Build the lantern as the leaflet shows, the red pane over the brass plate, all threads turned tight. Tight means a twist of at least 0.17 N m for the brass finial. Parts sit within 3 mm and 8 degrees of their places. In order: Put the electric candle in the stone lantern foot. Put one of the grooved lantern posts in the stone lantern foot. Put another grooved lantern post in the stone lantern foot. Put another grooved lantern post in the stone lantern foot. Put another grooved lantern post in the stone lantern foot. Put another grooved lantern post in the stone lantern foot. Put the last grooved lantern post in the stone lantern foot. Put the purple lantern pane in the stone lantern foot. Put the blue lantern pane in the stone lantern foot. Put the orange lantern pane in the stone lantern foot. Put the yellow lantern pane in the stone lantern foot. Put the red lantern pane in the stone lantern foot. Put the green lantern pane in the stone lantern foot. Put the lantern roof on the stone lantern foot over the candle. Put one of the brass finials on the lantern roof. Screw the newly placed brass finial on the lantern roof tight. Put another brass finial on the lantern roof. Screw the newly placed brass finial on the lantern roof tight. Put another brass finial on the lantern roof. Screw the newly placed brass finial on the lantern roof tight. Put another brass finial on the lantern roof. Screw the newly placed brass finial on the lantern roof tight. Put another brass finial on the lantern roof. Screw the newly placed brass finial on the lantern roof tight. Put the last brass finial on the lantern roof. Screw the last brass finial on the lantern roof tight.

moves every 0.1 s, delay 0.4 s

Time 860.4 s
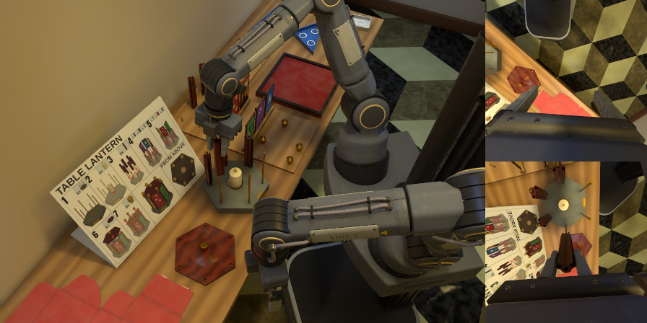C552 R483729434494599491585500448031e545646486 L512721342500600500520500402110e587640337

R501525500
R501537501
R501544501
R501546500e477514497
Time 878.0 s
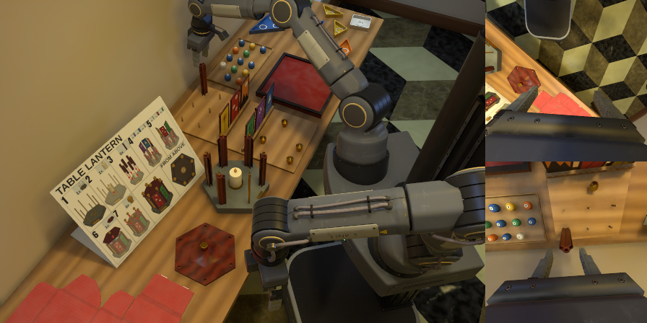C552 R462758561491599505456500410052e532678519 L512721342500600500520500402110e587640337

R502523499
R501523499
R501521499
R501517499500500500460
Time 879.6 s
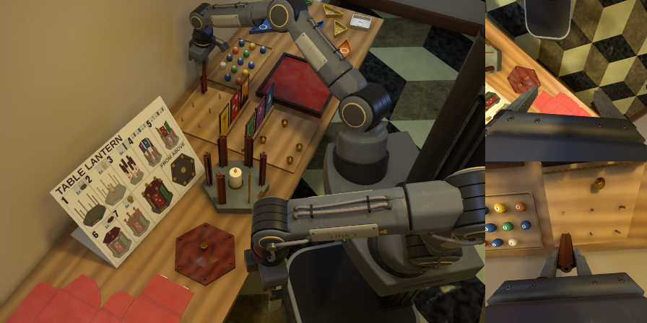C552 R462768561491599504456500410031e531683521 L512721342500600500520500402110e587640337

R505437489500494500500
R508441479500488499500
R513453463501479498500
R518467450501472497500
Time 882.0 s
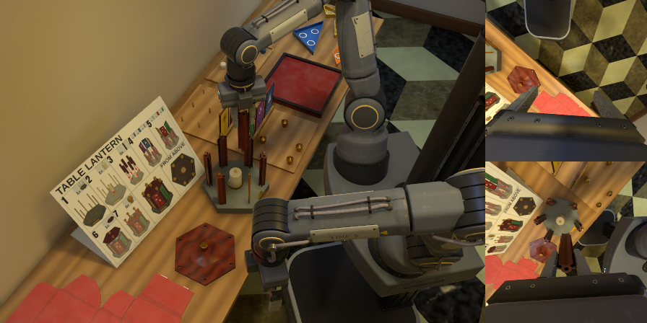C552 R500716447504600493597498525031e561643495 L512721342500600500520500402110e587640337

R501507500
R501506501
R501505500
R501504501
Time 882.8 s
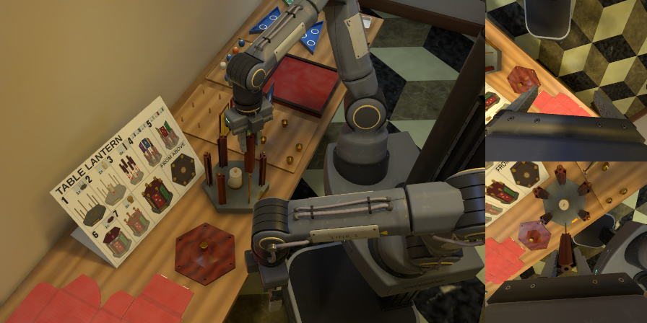C552 R504724433505599491587500550031e553645494 L512721342500600500520500402110e587640337

hold
hold
hold
R502500502
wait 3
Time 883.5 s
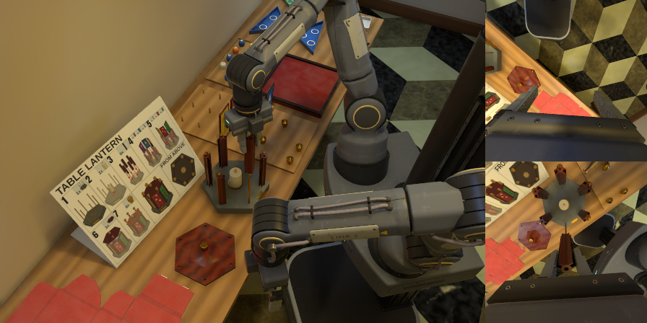C552 R504724433505599491587500550031e553645494 L512721342500600500520500402110e587640337

R500504501501501500500
R500508501501502500500
R500509501
R501507501
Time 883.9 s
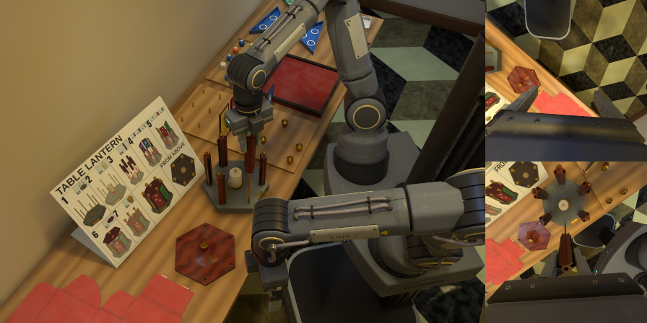C552 R505724434505599491587500550031e553645494 L512721342500600500520500402110e587640337

hold
hold
R501500500
hold
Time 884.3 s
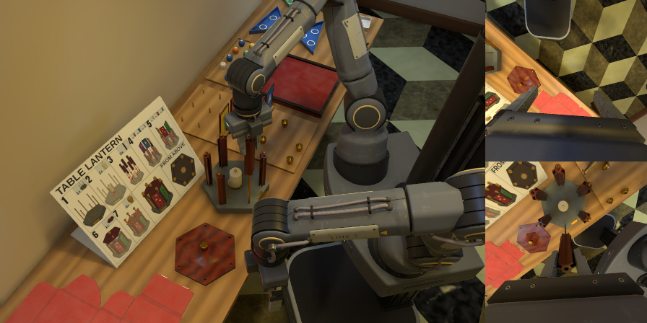C552 R504728434505599491588500548031e552645494 L512721342500600500520500402110e587640337

R501502500
R501512501
R501525501
R501538501
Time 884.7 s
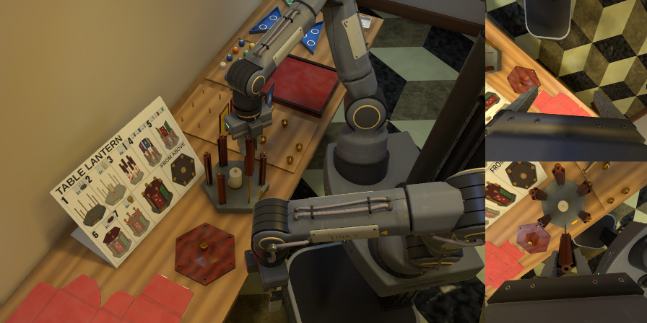C552 R504729434505599491588500548031e552646494 L512721342500600500520500402110e587640337

R501544500
R501547500e472516500
R502545501e472517499
R502542501e474517498
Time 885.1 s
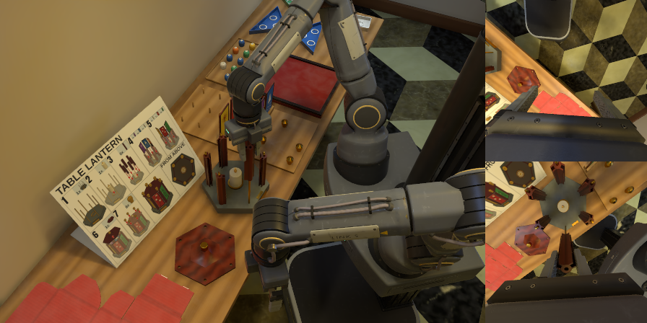C552 R504736434505599491588500548031e549647494 L512721342500600500520500402110e587640337

R502535501
R501526500
R501515500
R501507501
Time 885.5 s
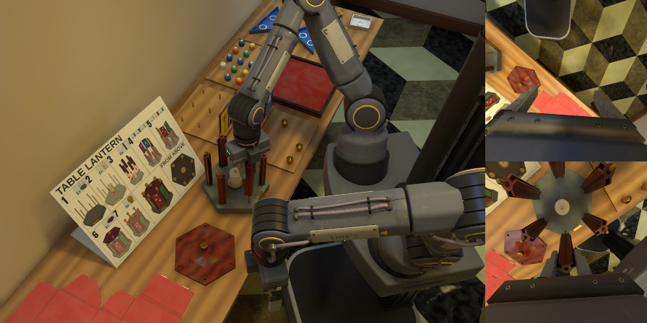C552 R504756434505599491588500548031e538653494 L512721342500600500520500402110e587640337

hold
hold
hold
R501501501500500500513
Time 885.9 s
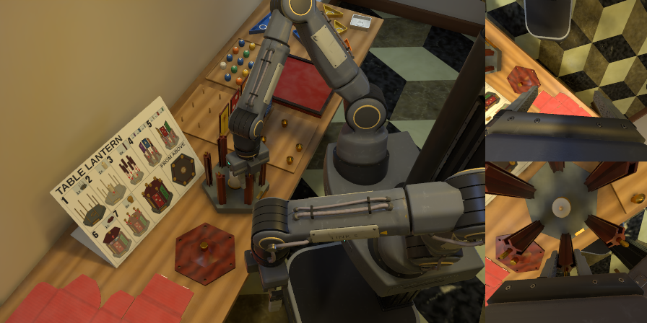C552 R504766434505599491588500548031e531658492 L512721342500600500520500402110e587640337

hold
hold
hold
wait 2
R501491500
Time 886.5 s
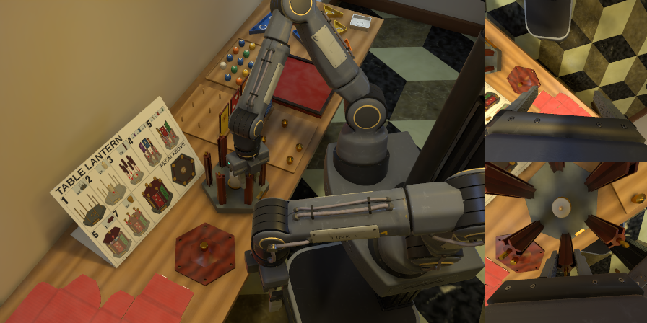C552 R504766434505599491588500548032e531658493 L512722341500600500520500402110e587640337

R501478500
R501461500
R501447501
R502447513501504500486
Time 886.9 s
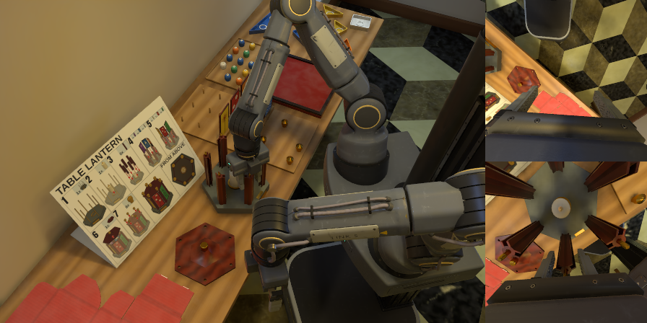C552 R504766434505599491588500548044e530658493 L512721342500600500520500402110e587640337

R505461532502511499500
R507478550502517499500
R508495559502520499500
R508504564503522499500
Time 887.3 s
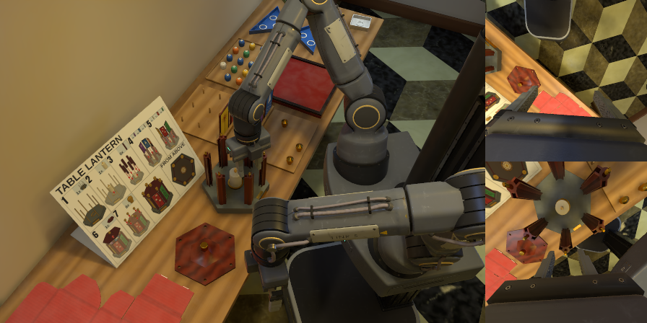C552 R504748435504600491588500548044e540652494 L512721342500600500520500402110e587640337

R508507564503522500500
R508507565503522500500
R508506564503521500500
R508506564503521500500
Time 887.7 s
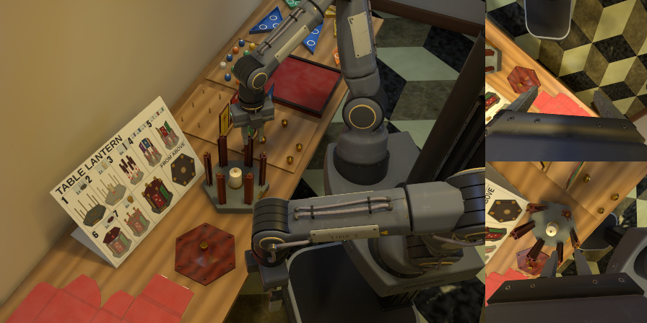C552 R507741456504600493597498523030e560644497 L512721342500600500520500402110e587640337

R508506565503522500500
R508510562503521501500
R508516558503520501500
R506522544503515500500
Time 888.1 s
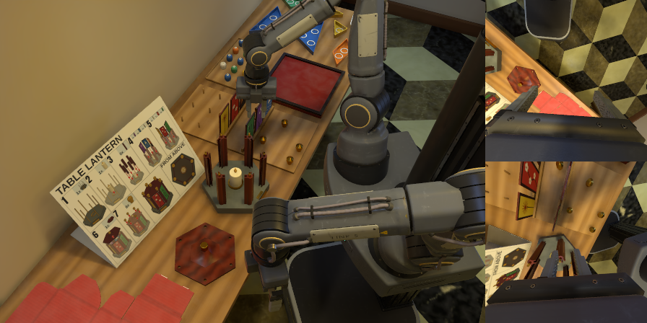C552 R510744480502600495600498495030e572640495 L512721342500600500520500402110e587640337

R504525525502509500500
R502521511
R501513503
R501507500
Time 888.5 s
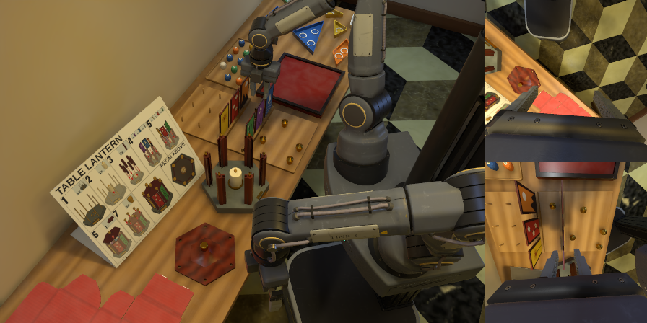C552 R513748507500600498593499464030e572640496 L512721342500600500520500402110e587640337

R501503500
R501501499
R501500499500501500500
hold
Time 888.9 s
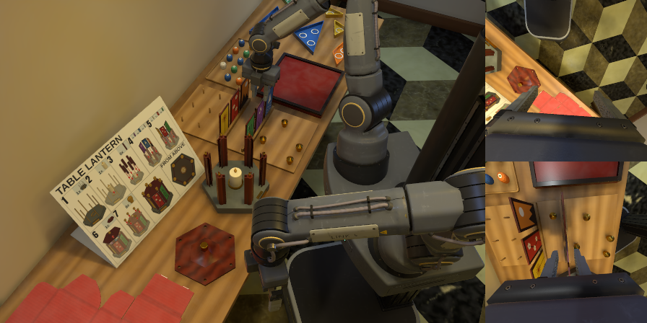C552 R514757514500600500590499457030e567643501 L512721342500600500520500402110e587640337

hold
R500508500
R500517501
R500523500e488511514
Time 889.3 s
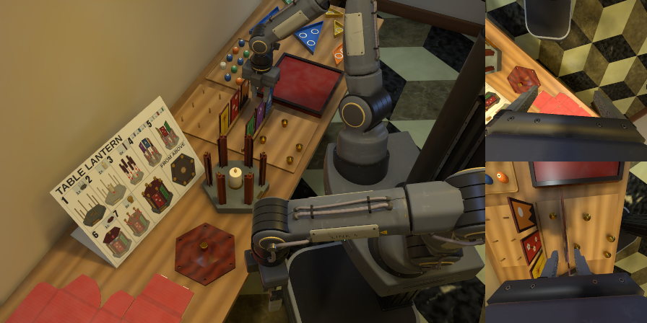C552 R514758514500600500590500457030e567644501 L512721342500600500520500402110e587640337

R501524500
R501523500
R501518500500500501470
R501509499
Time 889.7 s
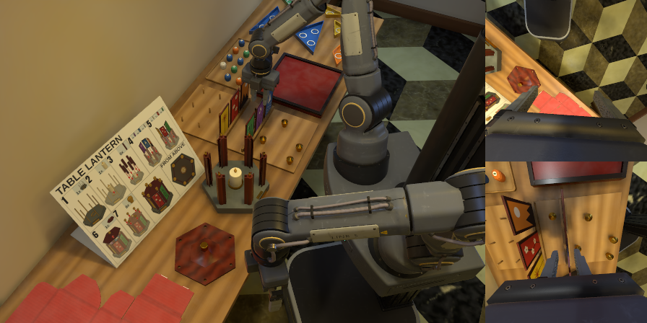C552 R513763514501600500590499456030e564645503 L512721342500600500520500402110e587640337

hold
R501499500
hold
hold
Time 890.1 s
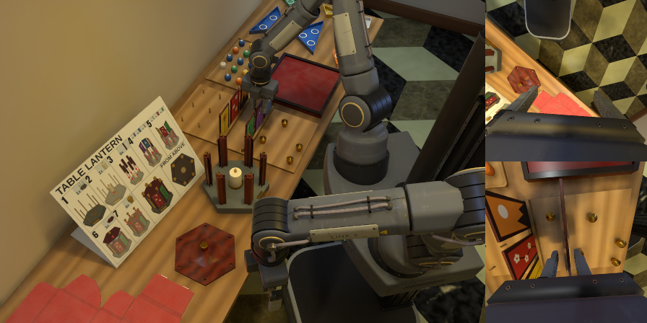C552 R513772514500600500590500456030e559650508 L512721342500600500520500402110e587640337

R501497500
R501485500
R501469500
R501452500
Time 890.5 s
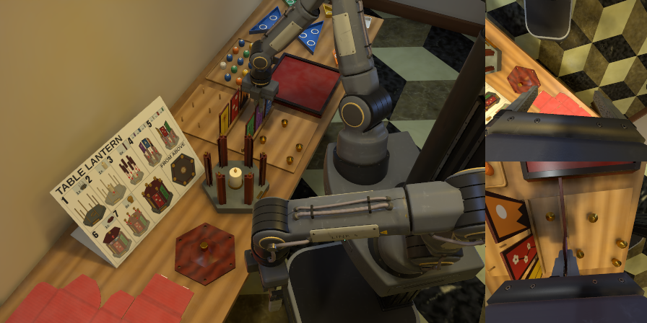C552 R513772514500600500590500456003e559650508 L512721342500600500520500402110e587640337

R501441499
R501436499
R500434498500501499500
R497439491500507499500
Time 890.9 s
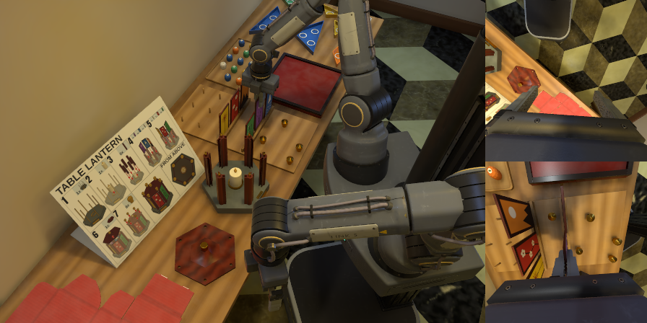C552 R513764514500600500590500456003e563647506 L512721342500600500520500402110e587640337

R492445482500515500500
R485462468499528500500
R479479456499538500500
R477492451500542499500
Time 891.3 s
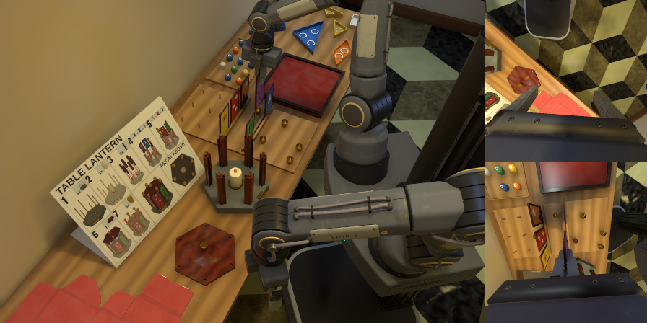C552 R513736514500600500589500454003e576639493 L512721342500600500520500402110e587640337

R477497451500543500500
R477498452499543501500
R477498450499544501500
R476498448500545500500
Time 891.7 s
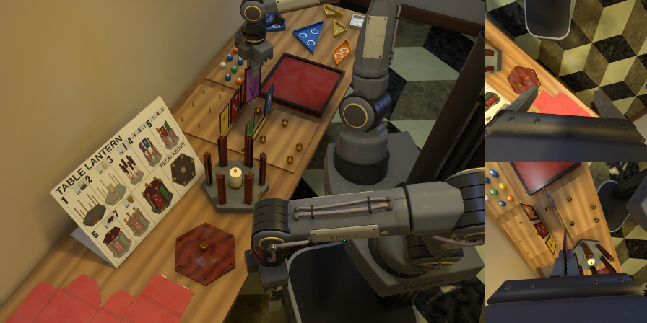C552 R505722499500600500561500420003e580638490 L512721342500600500520500402110e587640337

R476498449500546500500
R474498447499547501500e456513501
R475498446499548501500e455514494
R475498445499549500500
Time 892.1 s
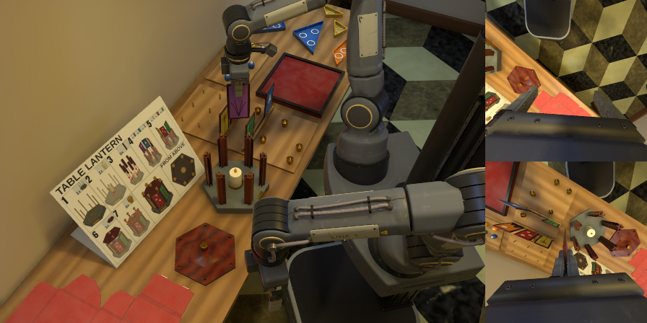C552 R495722478500600500501500400003e570641496 L512721342500600500520500402110e587640337

R479503455500540500500
R486510469500528501500
R493513484500515501500
R498512495499506501500
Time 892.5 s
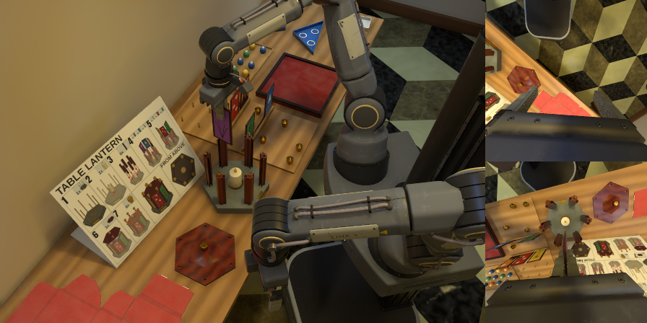C552 R484721455500600500436500423003e551646496 L512721342500600500520500402110e587640337

R501508500
R501506501
R501505501
R501505501
